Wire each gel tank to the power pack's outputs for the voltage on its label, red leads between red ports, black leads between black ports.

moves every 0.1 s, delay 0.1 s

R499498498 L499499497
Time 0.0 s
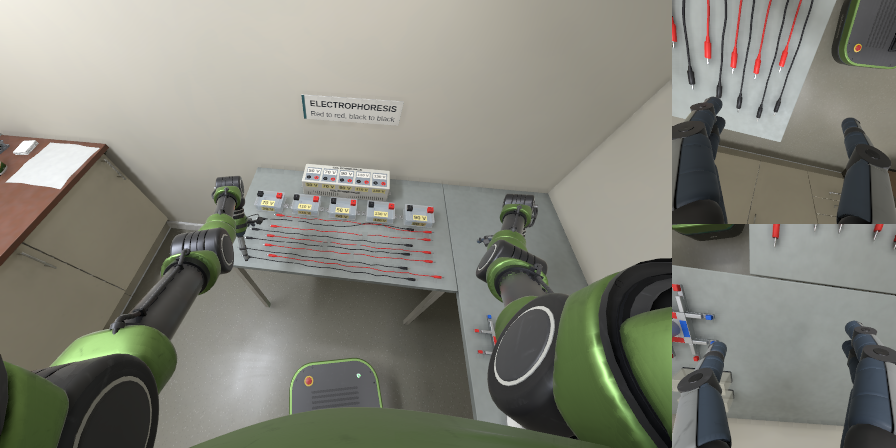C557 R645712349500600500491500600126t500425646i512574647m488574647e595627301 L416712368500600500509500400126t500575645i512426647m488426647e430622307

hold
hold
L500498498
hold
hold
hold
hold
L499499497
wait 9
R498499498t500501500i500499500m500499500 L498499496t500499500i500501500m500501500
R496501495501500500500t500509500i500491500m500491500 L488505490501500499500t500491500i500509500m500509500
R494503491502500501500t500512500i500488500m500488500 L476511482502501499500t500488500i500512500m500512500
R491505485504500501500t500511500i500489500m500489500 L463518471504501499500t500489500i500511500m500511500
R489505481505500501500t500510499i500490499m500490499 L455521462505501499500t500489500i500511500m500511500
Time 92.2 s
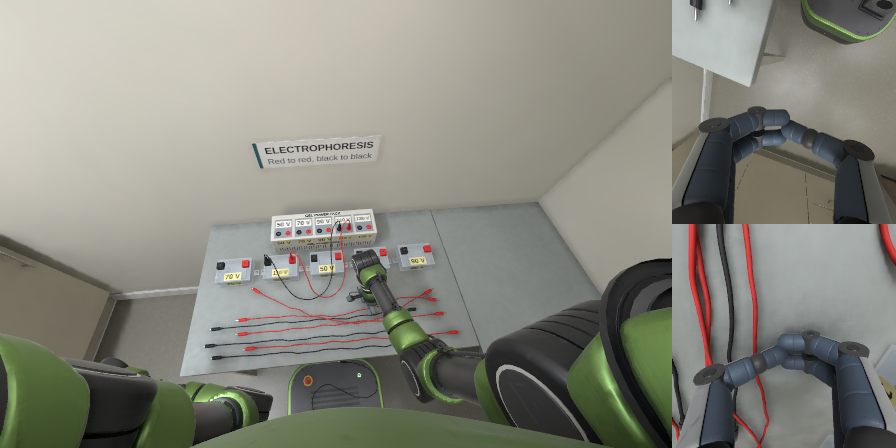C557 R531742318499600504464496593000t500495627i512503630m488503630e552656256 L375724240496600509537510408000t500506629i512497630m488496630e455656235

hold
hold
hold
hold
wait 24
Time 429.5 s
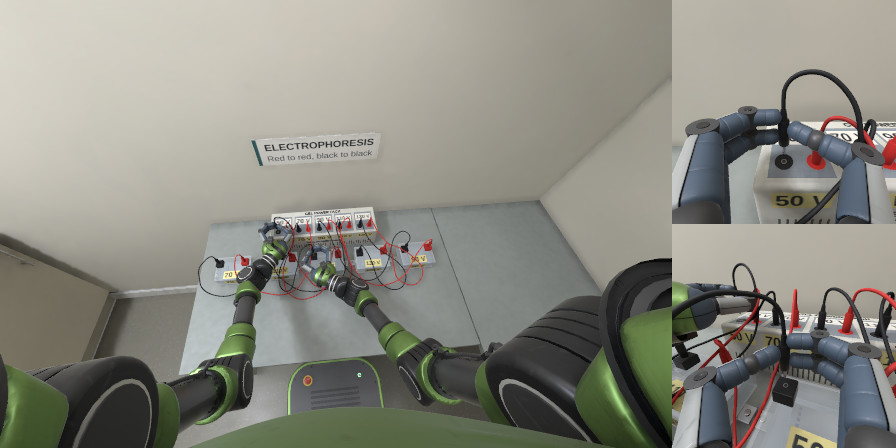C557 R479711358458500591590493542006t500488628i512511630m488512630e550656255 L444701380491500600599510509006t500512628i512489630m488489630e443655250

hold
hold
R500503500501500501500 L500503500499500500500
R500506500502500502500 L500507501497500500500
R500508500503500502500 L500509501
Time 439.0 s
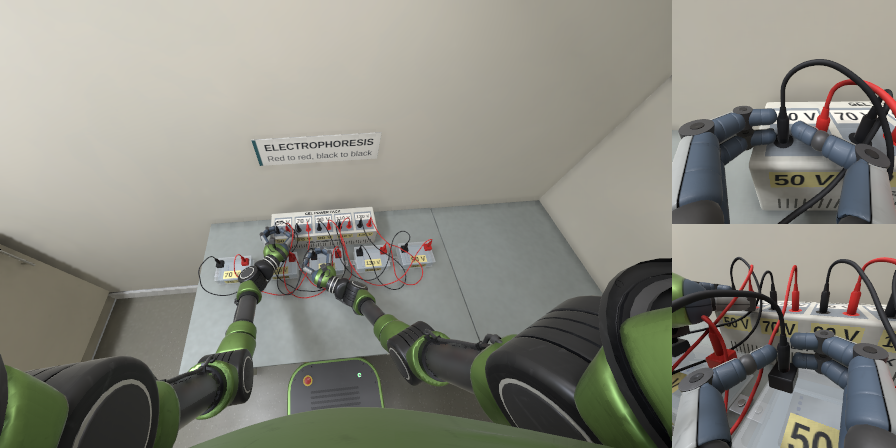C557 R478718360458500591590493542015t500483629i512515630m488516630e546654264 L444709381491510599599510508015t500517629i512484631m488484630e443655252

hold
Li500501500
hold
Lt500501501
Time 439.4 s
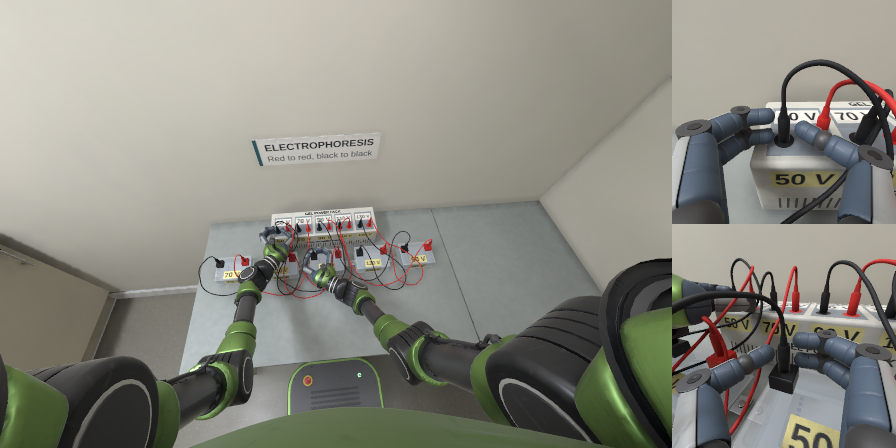C557 R478718360457500591590493542018t500482630i512517631m488517631e546654264 L444709380491510599599510508019t500519630i512483631m488483630e443655252

hold
hold
R502498495 L501498496t500501500
R504496491 L501496492t500501500
R507494486 L502493486t500499500
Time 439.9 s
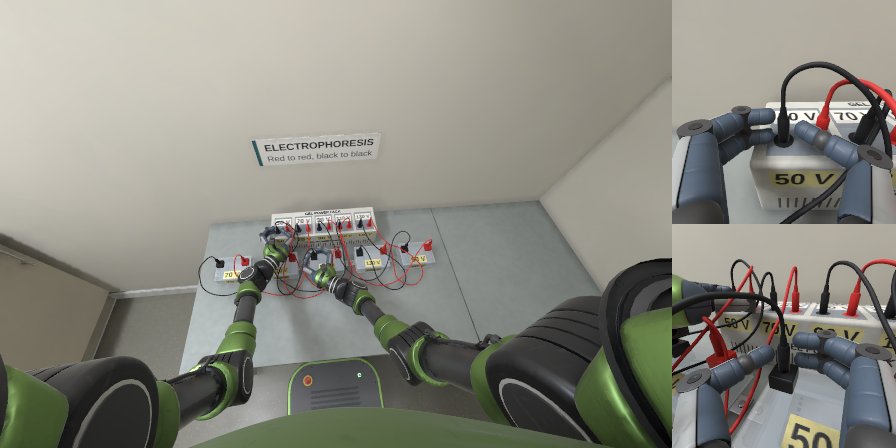C557 R479718359457500591590493542018t500482630i512517631m488517631e546654264 L444709380491510599599510508019t500520630i512483631m488483630e443655251

R508491483t500498500i500502500m500501500 L502489482t500501500i500498500m500498500
R506485485500499500500 L503485484t500500499
R502480489 L502480489500500500500
R500475493m500501500 L502478494
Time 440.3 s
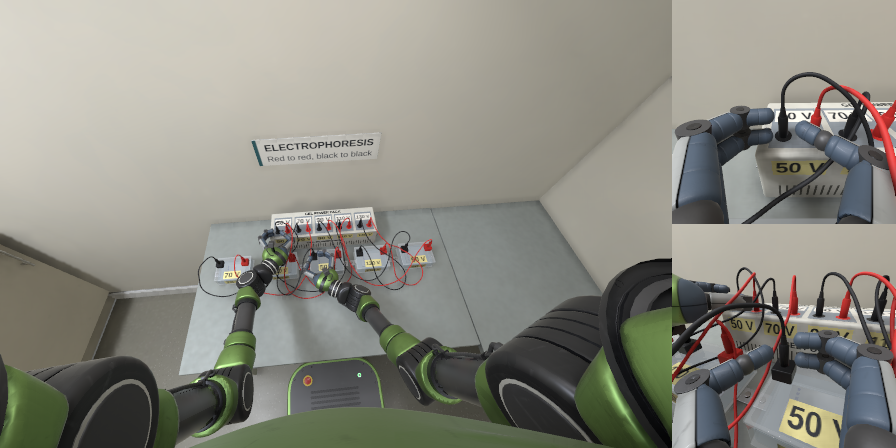C557 R481714355457500590590493543020t500481630i512518631m488518631e550656256 L444706375491510599599510508021t500520630i512482631m488482630e444656245

R500472494500499500500 L502477496
R503465493 L501473495
R506459491499500500500t500496500i500504500m500504500 L501469492t500504500i500496500m500496500
R515459488497503500500t500488500i500512500m500513500 L499467485498502499500t500513500i500487500m500487500
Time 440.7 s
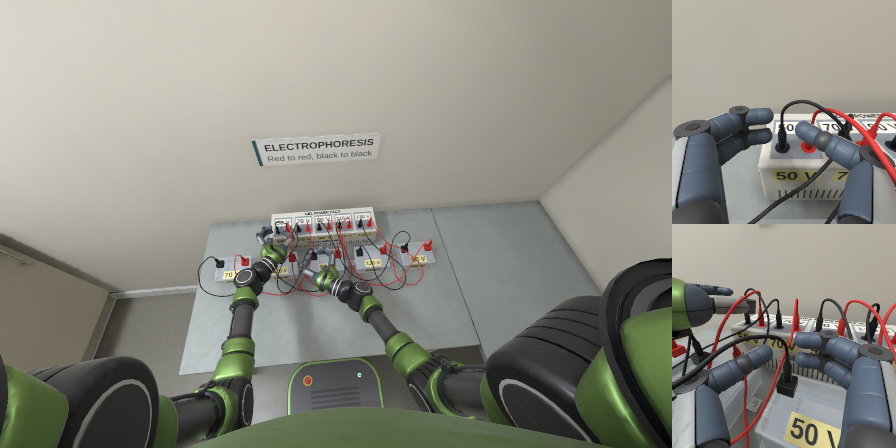C557 R481705353456501590590493544021t500480630i512519631m488518631e555656247 L445698373491510599599510508021t500520629i512481631m488481631e445656239

R524466485493507500500t500480510i500520510m500522510 L497471478496503499500t500522511i500479510m500479510
R533481484489510499500t500478515i500519514m500519514 L495480471493505499500t500529517i500481514m500481514
R539495484485512499500 L493490468490507499500t500526516
R542502484483514499500t500491508i500509508m500508508 L493497465488508499500t500515510i500492508m500492508
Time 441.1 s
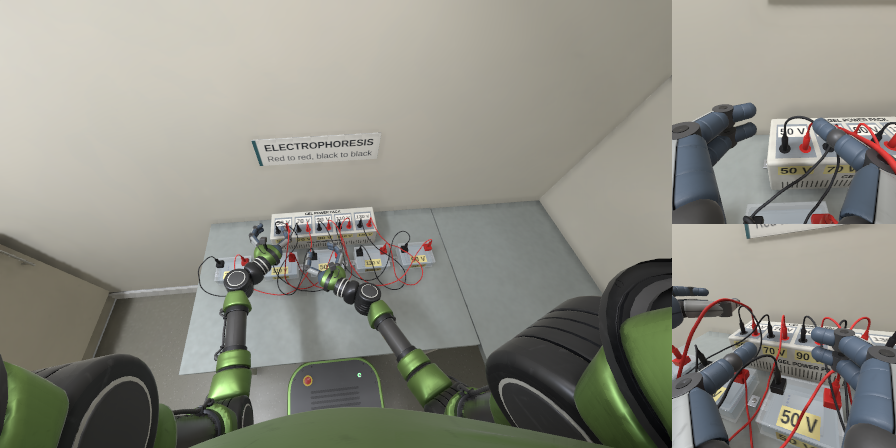C557 R489695349463509592593496537063t500459641i512539641m488539641e562655235 L444689367495516599599510504066t500545642i512461642m488461641e446656231

R543503484482515499500t500497503 L493500464486509498500t500505504
R543498483483516499500 L493500463486509498500t500499502i500497502m500497502
R544493481483516499500 L493500462485509499500t500495499
R545489480484517499500 L493500461485509499500t500493498
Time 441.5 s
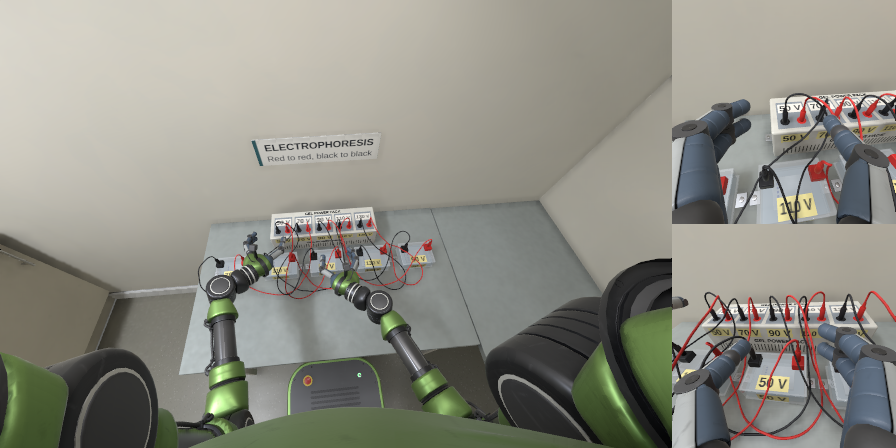C557 R504696343479529593598500522074t500454646i512545647m488545647e567652222 L442689355506531595599507492081t500554649i512455647m488455647e450655224

R546487480484517499500 L493499461485508499500t500494497
R545487480484517499500 L493499461485508499500t500496498
R543488480485517499500 L493499463485508499500
R536490482487515499500 L494500469487507499500
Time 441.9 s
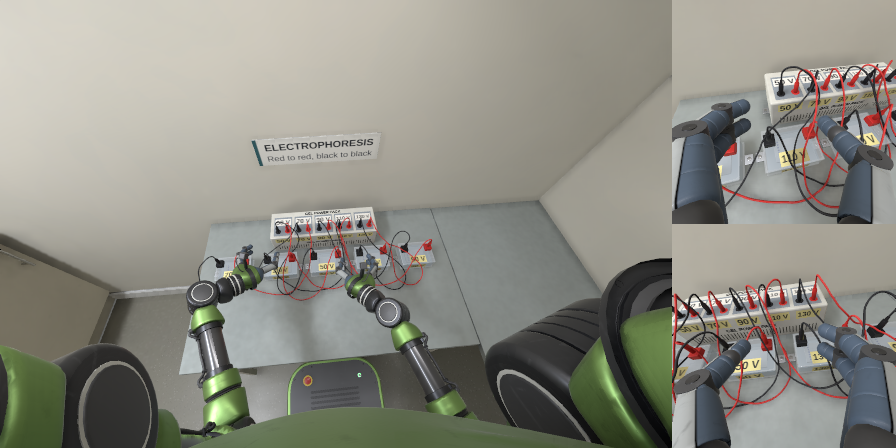C557 R519692337497547588600502503074t500454646i512545647m488545647e570648211 L439689341515547587598504481074t500547646i512455647m488455647e453654221

R528492485490512499500 L495500477490506499500
R517495491 L497500486
R508498495497504500500
R503500499
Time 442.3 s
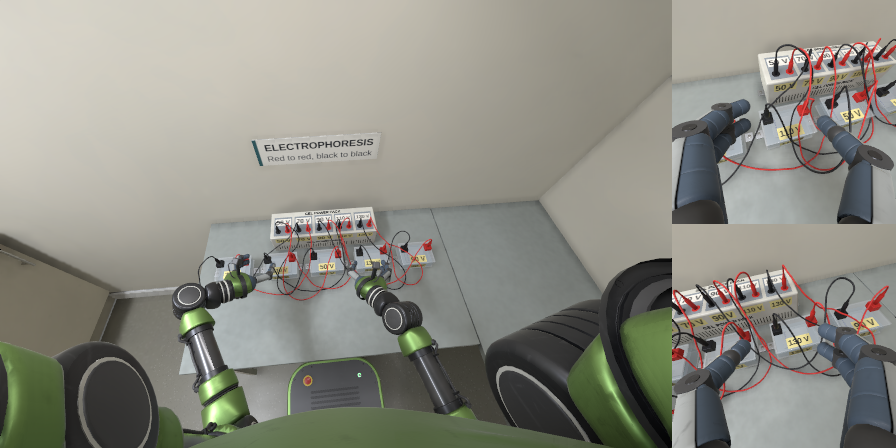C557 R528689332508556582599500490074t500454646i512545647m488545647e571644204 L438689334521556580597500475074t500546646i512455647m488455647e455654221

hold
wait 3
L500500500
L500501501
hold
